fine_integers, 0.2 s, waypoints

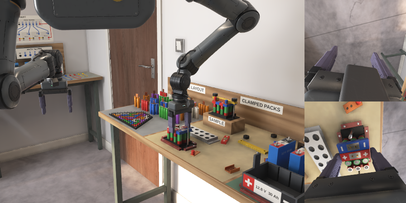R 225 -322 75, 0 0 -100, -41 91 0, 78. L 261 187 184, 0 0 -100, 0 -100 0, 94. Base. Camera -907 2 523, 95 -17 -27, -18 -98 -2
22521,-32233,7460,-6548,30720,21,7847,26091,18652,18422,-31416,1,0,9400,0,0,0

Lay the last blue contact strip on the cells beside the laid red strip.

22520,-32233,8560,-6553,30708,14,7847,26066,18670,18454,-31416,1,-1,9400,4,1,1
